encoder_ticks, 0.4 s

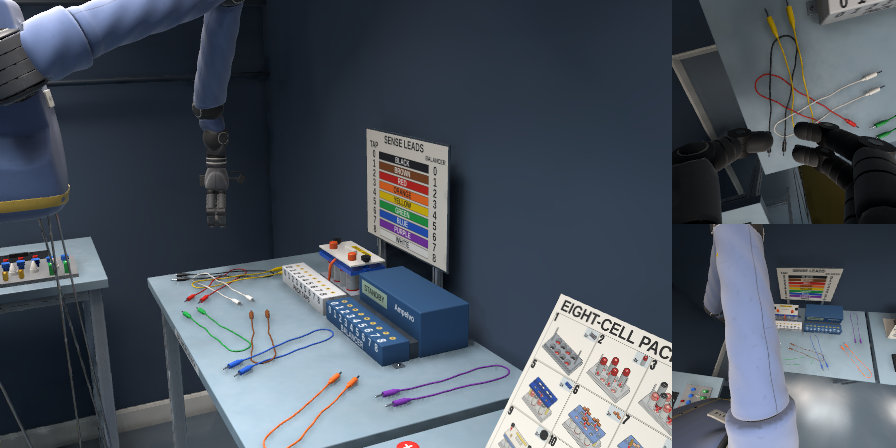R joints 113 -11 -135 105 -40 16 -52, 591 162 162, -7 -6 -100, -30 -95 8, 22, tips 0 -24 158, 15 20 159, -15 21 159. Torso joints 930. Base. Camera 89 -1854 690, 39 89 -25, 91 -41 -2
3332,1925,509,3238,1597,2226,1462,22,0,-24,158,15,20,159,-15,21,159,930,0,0,2048

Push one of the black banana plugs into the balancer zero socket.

3286,1933,537,3231,1549,2188,1452,22,0,-23,158,15,21,160,-15,22,160,931,0,0,2048
